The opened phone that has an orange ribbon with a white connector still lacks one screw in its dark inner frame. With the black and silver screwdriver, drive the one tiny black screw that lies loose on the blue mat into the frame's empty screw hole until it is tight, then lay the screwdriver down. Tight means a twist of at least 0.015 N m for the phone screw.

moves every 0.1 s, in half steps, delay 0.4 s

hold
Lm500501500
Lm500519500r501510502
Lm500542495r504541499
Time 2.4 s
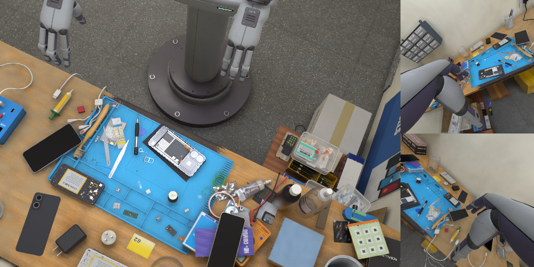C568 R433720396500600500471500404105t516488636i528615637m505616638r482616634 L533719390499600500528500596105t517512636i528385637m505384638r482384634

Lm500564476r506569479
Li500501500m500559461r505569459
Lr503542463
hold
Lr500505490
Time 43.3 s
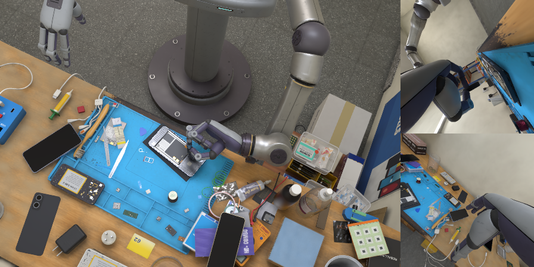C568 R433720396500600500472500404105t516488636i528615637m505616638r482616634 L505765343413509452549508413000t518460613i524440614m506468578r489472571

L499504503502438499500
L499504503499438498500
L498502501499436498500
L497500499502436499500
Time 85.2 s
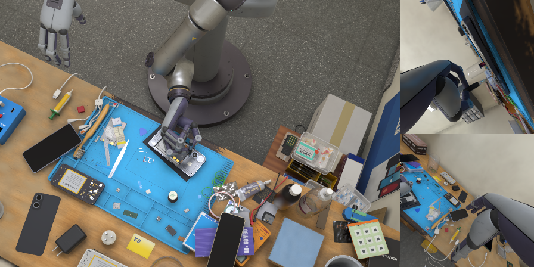C568 R433720396500600500472500404105t516488636i528615637m505616638r482616634 L510766342560504420580507560000t517460613i524439614m505468578r489472571

L501504502500528500500
L503504501502530499500
L501504502501530497500
L503504501500528500500
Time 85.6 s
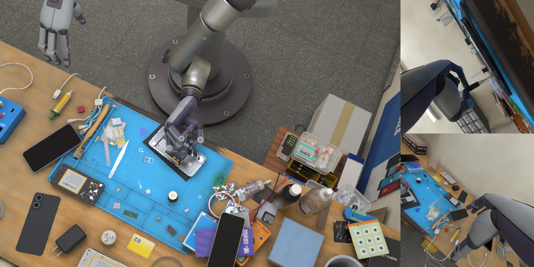C568 R433720396500600500472500404105t516488636i528615637m505616638r482616634 L509766341543504410590507543000t517460613i524439614m506468578r489472571

L501504502500528500500
L503504501500526500500
L501504502500520500500
L500504500500512500500
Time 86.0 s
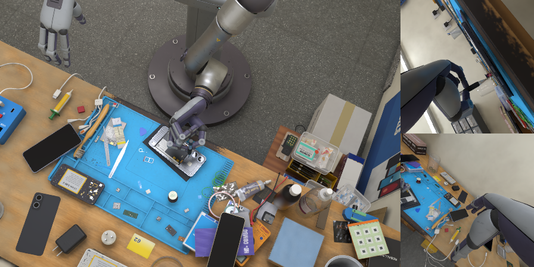C568 R433720396500600500472500404105t516488636i528615637m506616638r482616634 L509766341525504403597507525000t517460613i524439614m505468578r489472571

L500504500
hold
hold
L500504500502508499500
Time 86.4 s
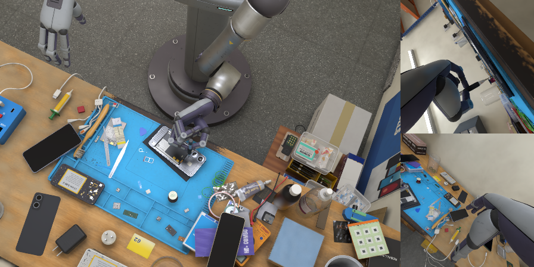C568 R433720396500600500472500404105t516488636i528615637m505616638r482616634 L508766341507503400599507507000t517460613i524439614m505468578r489472571

L500504500502514499500
L503504501500520500500
L503504501500526500500
L503504501500528500500
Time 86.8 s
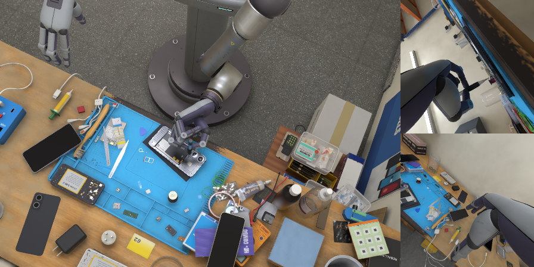C568 R433720396500600500472500404105t516488636i528615637m506616638r482616634 L508766341505503400600507505000t517460613i524439614m505468578r489472571

L500504500500528500500
L500504500500528500500
L503504501502530499500
L503504501502530499500
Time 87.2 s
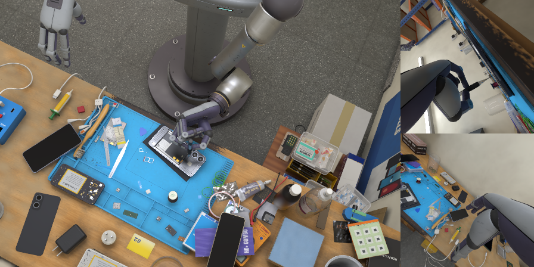C568 R433720396500600500472500404105t516488636i528615637m506616638r482616634 L507766341490503401599507490000t517460613i524439615m505468578r489472571

L503504501500528500500
L500504500500526500500
L500504500500526500500
L502504499500526500500
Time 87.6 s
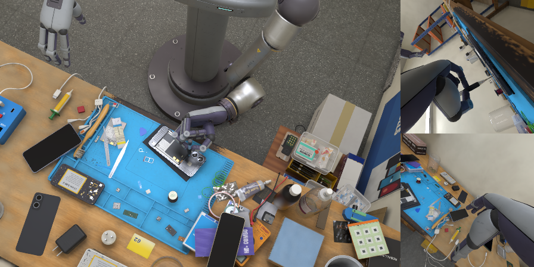C568 R433720396500600500472500404105t516488636i528615637m505616638r482616634 L507766341472503404596507472000t517460613i524439615m505468578r489472571

L503504501500524500500
L501504502500524500500i500508495
L500504500500524500500
L502504499500522500500
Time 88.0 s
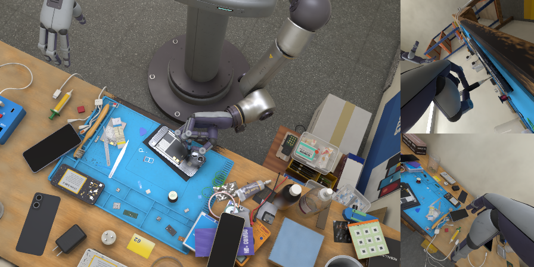C568 R433720396500600500472500404105t516488636i528615637m506616638r482616634 L506766341454503411589507454000t517460613i524439615m505468578r489472571

L502504499502518499500
hold
L501504502500504500500
hold
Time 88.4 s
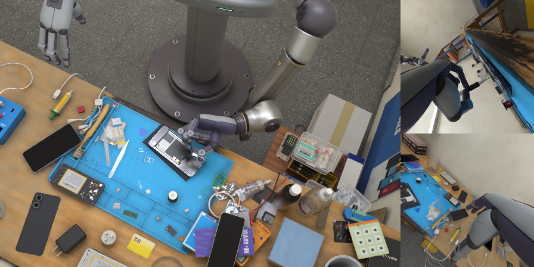C568 R433720396500600500472500404105t516488636i528615637m505616638r482616634 L506766341438503422578506438000t517460613i524439614m505468578r489472571

hold
L498498501
L498494501500498500500
L498492501500490500500
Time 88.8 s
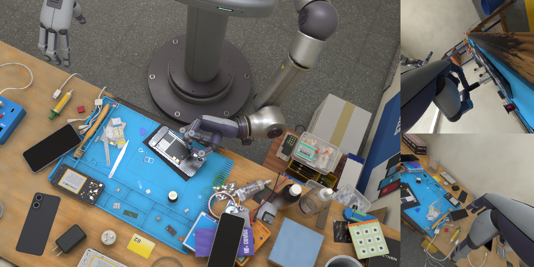C568 R433720396500600500472500404105t516488636i528615637m505616638r482616634 L506766342433504426574506433000t517460613i524439614m506468578r489472571

L498492501500482500500
L498494501500478500500
L500496500500476500500
L497500499500460500500
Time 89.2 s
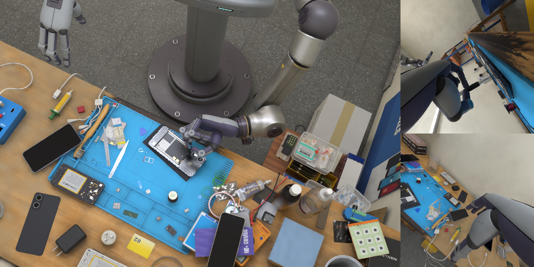C568 R433720396500600500472500404105t516488636i528615637m505616638r482616634 L506766342434504425575506435000t518460613i524440614m506468578r489472571

L496500500500444500500
L496500502499436498500
L500500500499434498500
L498502501500434500500
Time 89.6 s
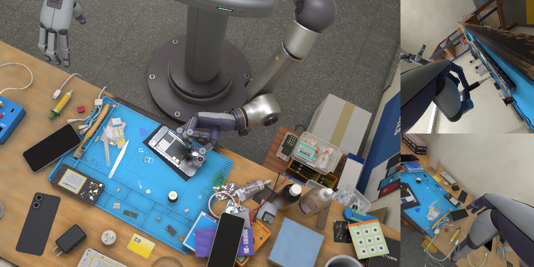C568 R433720396500600500472500404105t516488636i528615637m505616638r482616634 L506765341449503414586507449000t518460613i524440614m506468578r489472571

L498500501500434500500
L496500500500434500500
L496498500500434500500
L496498500500432500500
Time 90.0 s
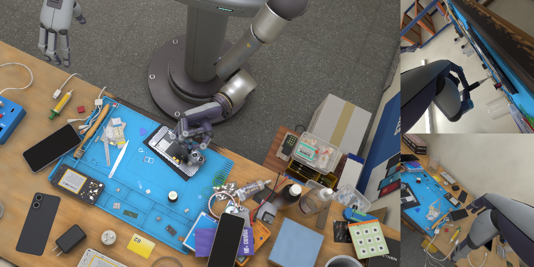C568 R433720396500600500472500404105t516488636i528615637m505616638r482616634 L507765341492503400599506492000t518460613i524440614m505468578r489472571

L496500500500434500500
L496502500500442500500
L496504500501454502500
L497504499501472502500
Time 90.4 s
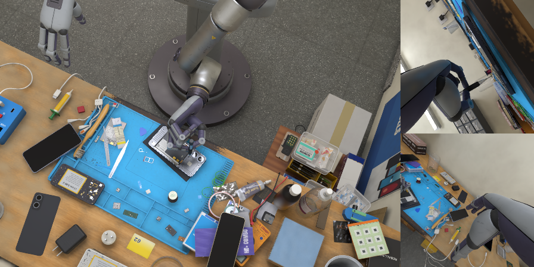C568 R433720396500600500472500404105t516488636i528615637m505616638r482616634 L509765341539503408592506539000t518460613i524440614m505468578r489472571

L498504501
hold
hold
hold
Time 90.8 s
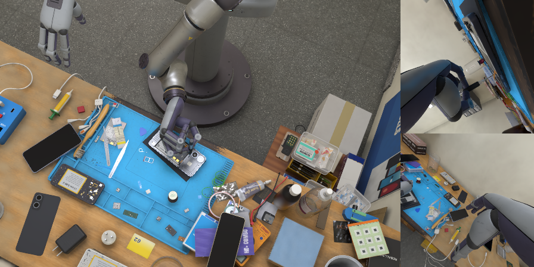C568 R433720396500600500472500404105t516488636i528615637m506616638r482616634 L510766342571504429570506571000t518460613i524440614m506468578r489472571

hold
L499500498
hold
L500502500
L500506500
L500506500
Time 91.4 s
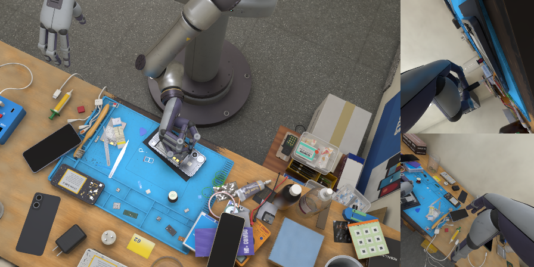C568 R433720396500600500472500404105t516488636i528615637m505616638r482616634 L510766342572504431569507572000t518460613i524440614m506468578r489472571

L500504500
hold
hold
L500504500500506500500
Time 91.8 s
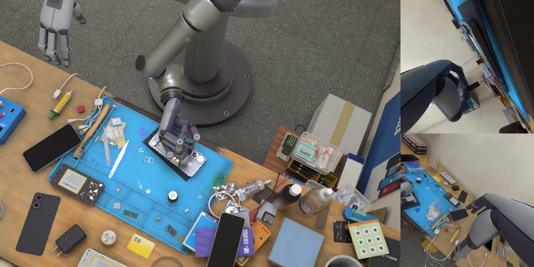C568 R433720396500600500472500404105t516488636i528615637m506616638r482616634 L510766342572504431569507572000t518460613i524440614m506468578r489472571

L503504501500514500500
L503502501500520500500
L501502502500526500500
L501504502500528500500
L503504501500528500500
L503504501500528500500
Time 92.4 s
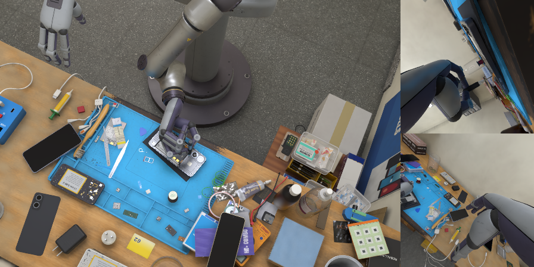C568 R433720396500600500472500404105t516488636i528615637m506616638r482616634 L510766342569504427572507569000t517460613i524440614m505468578r489472571

L503504501502528499500
L503502501502528499500
L501502502500528500500
L502504499499528498500
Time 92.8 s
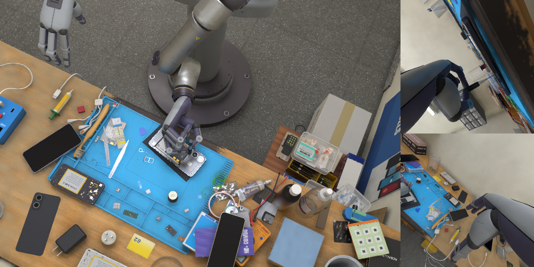C568 R433720396500600500472500404105t516488636i528615637m506616638r482616634 L509766341555504417583507556000t517460613i524440614m506468578r489472571

L502504499499528498500
L501504502500528500500
L501504502500528500500
L503504501500526500500
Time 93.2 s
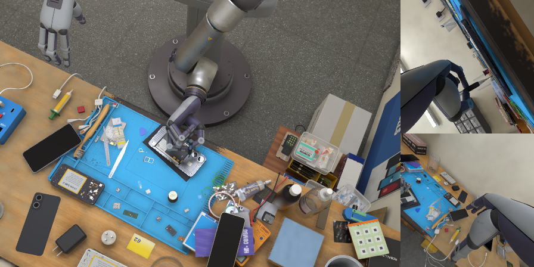C568 R433720396500600500472500404105t516488636i528615637m505616638r482616634 L509766341535504406593507535000t517460613i524440614m505468578r489472571

L503504501500520500500
L500504500500512500500
hold
hold
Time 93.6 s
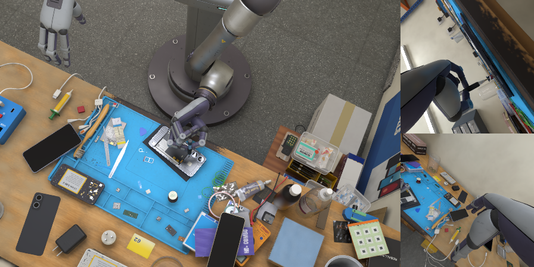C568 R433720396500600500472500404105t516488636i528615637m505616638r482616634 L508766341515503401599506515000t517460613i524440614m506468578r489472571

hold
L500502500
L500500500
hold
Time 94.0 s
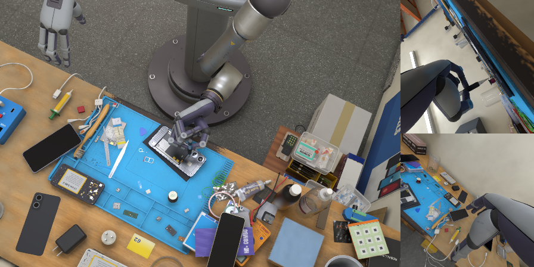C568 R433720396500600500472500404105t516488636i528615637m506616638r482616634 L508766341506503400600507506000t517460613i524440614m506468578r489472571

L499502498500502500500
L499502498500506500500
L502504499500512500500
L503504501500520500500
L503502501502526499500
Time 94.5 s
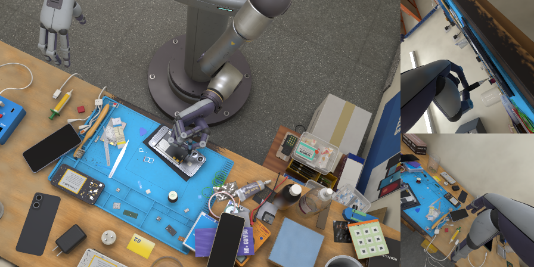C568 R433720396500600500472500404105t516488636i528615637m506616638r482616634 L508766341506503400600507506000t517460613i524440614m505468578r489472571

L502502499502528499500
L502502499500528500500
L502504499500528500500
L502504499500528500500
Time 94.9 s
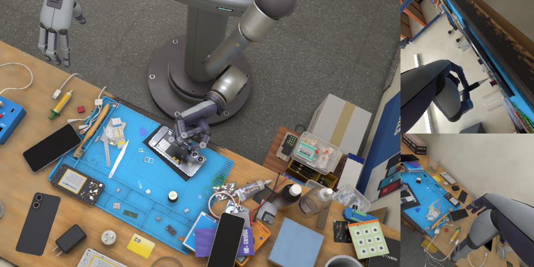C568 R433720396500600500472500404105t516488636i528615637m506616638r482616634 L507766341497503400600507497000t517460613i524440614m506468578r489472571

L503502501500528500500
L501502502500528500500
L502502499500528500500
L502502499500526500500
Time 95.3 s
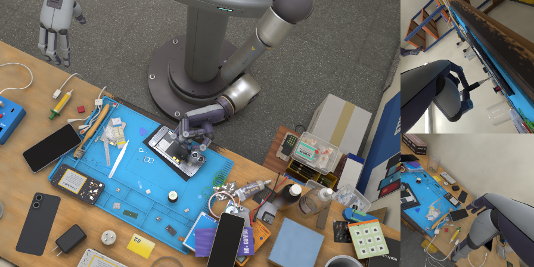C568 R433720396500600500472500404105t516488636i528615637m506616638r482616634 L507766341479504402598506480000t517460613i524440614m506468578r489472571

L502502499500526500500i500507497
L500502500500526500500
L502502499500524500500
L502502499500522500500
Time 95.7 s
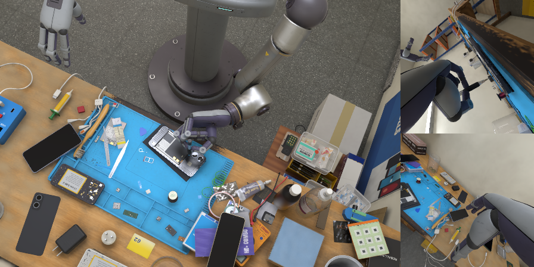C568 R433720396500600500472500404105t516488636i528615637m505616638r482616634 L506766341458504409591506458000t517460613i524440614m505468578r489472571

L502502499500520500500
L500504500500518500500
hold
hold
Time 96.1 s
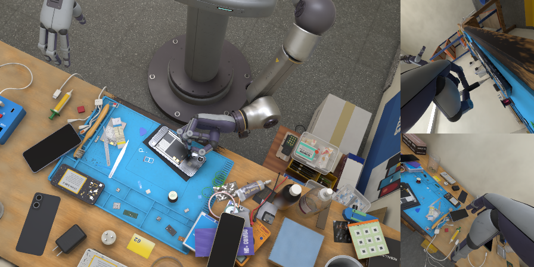C568 R433720396500600500472500404105t516488636i528615637m505616638r482616634 L506766341442504418582506443000t517460613i524439614m506468578r489472571

hold
L500502500
hold
L500498500
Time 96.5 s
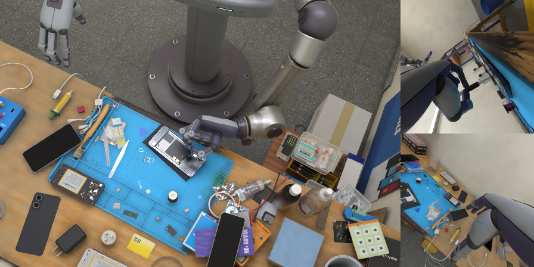C568 R433720396500600500472500404105t516488636i528615637m506616638r482616634 L506766341433504426575506434000t517460613i524439615m506468578r489472571

L500494500
L498490501498492501500
L498490501498482501500
L499494503498478501500
L500498500500474500500
L497498499500460500500
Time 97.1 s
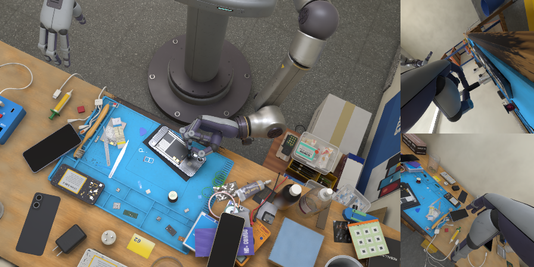C568 R433720396500600500472500404105t516488636i528615637m506616638r482616634 L506766342433504426575506434000t518460613i524439615m505468578r489472571

L496498500500444500500
L496500502500436500500
L499502503500434500500
L498502501500434500500
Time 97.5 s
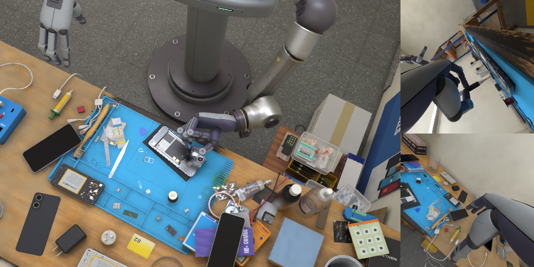C568 R433720396500600500472500404105t516488636i528615637m505616638r482616634 L506765341446503416584506446000t518460613i524439615m506468578r489472571

L497500499499434498500
L497498499499432498500
L498498501500432500500
L496500500501434502500
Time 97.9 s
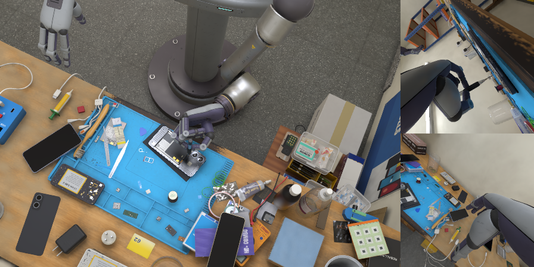C568 R433720396500600500472500404105t516488636i528615637m505616638r482616634 L507765341486503401599507486000t518460613i524439615m505468578r489472571

L496500500501436502500
L496502500500442500500
L496504500500452500500
L497504499500472500500
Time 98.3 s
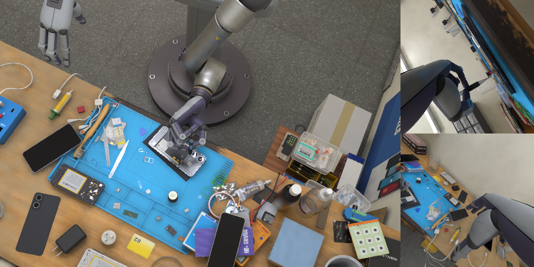C568 R433720396500600500472500404105t516488636i528615637m505616638r482616634 L509765341533503406594506533000t518460613i524439615m505468578r489472571

L498502501
hold
hold
L499500498
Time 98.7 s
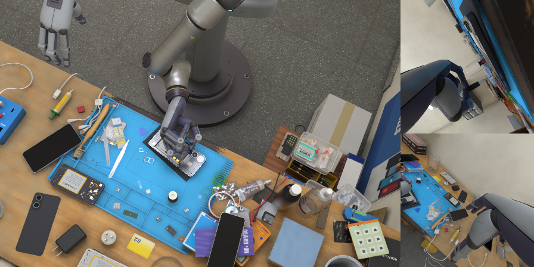C568 R433720396500600500472500404105t516488636i528615637m505616638r482616634 L510765342569503427572506569000t518460613i524439615m506468578r489472571

hold
hold
hold
L500500500498498501500
hold
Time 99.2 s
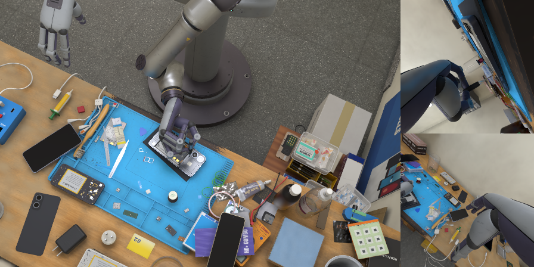C568 R433720396500600500472500404105t516488636i528615637m505616638r482616634 L510766342572503430569506572000t518460613i524439615m505468578r489472571

L498500501498500501500
hold
L500502500
L500504500
L500506500
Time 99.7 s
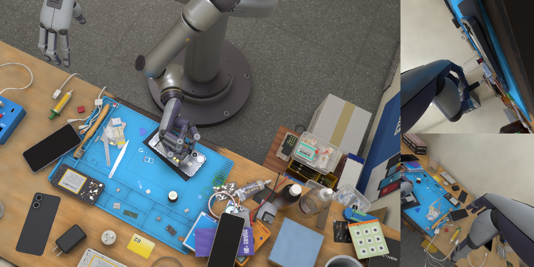C568 R433720396500600500472500404105t516488636i528615637m505616638r482616634 L510766342572503431569507572000t518460613i524439615m506468578r489472571

L500506500
hold
hold
Li499508495
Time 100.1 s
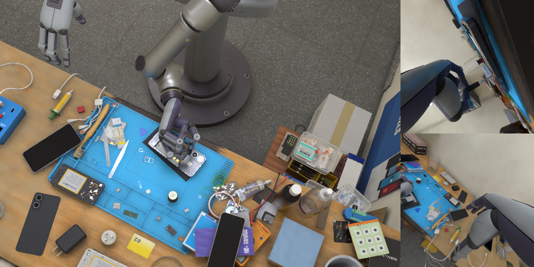C568 R433720396500600500472500404105t516488636i528615637m505616638r482616634 L510766342572503431569507572000t518460613i524439615m506468578r489472571

hold
hold
L501504502500506500500
L501504502500514500500
L503504501500520500500
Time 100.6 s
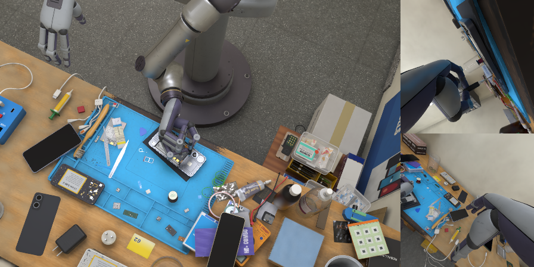C568 R433720396500600500472500404105t516488636i528615637m506616638r482616634 L510766342572503431569508572000t517460613i524439614m506468578r489472571

L503504501502524499500
L501504502502528499500
L503504501500528500500
L503504501500528500500
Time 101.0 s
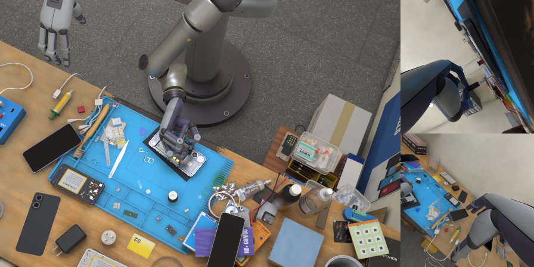C568 R433720396500600500472500404105t516488636i528615637m505616638r482616634 L510766342567503426573508567000t517460613i524439614m506468578r489472571

L503504501500528500500
L503504501500528500500
L501504502499528498500
L503504501499528498500
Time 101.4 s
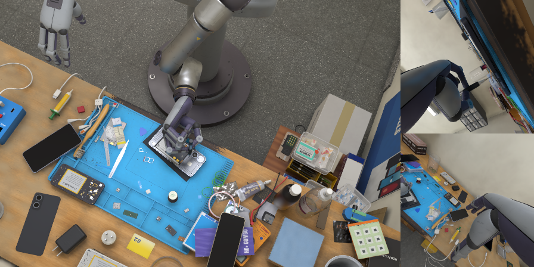C568 R433720396500600500472500404105t516488636i528615637m505616638r482616634 L509766341552503414585508552000t517460613i524440614m506468578r489472571

L503504501500530500500
L503504501502530499500
L501504502502528499500
L501504502500524500500
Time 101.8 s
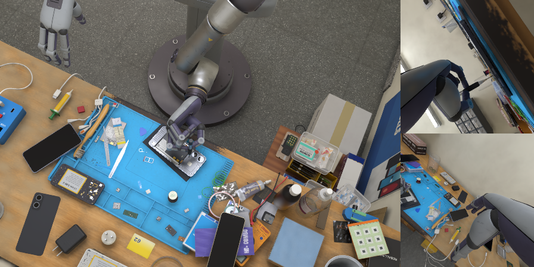C568 R433720396500600500472500404105t516488636i528615637m505616638r482616634 L509766341533502406594507533000t517460613i524440614m505468578r489472571

L501504502500520500500
L501504502500514500500
hold
hold
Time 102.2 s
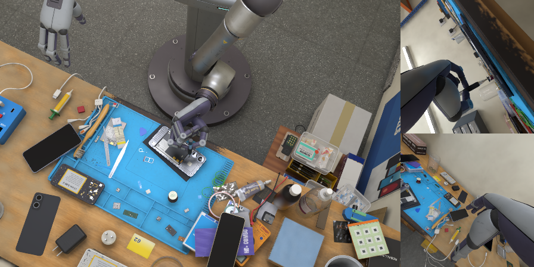C568 R433720396500600500472500404105t516488636i528615637m506616638r482616634 L508766341513503401599507514000t517460613i524440614m506468578r489472571

L500502500
hold
L498502501
hold
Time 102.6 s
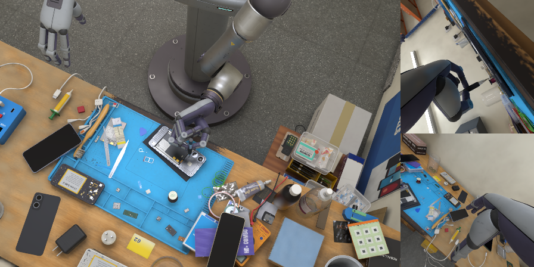C568 R433720396500600500472500404105t516488636i528615637m506616638r482616634 L508766341506502400600507506000t517460613i524440614m505468578r489472571

L500504500500506500500
L500504500500514500500
L502504499500520500500
L502504499502526499500
L503504501502528499500
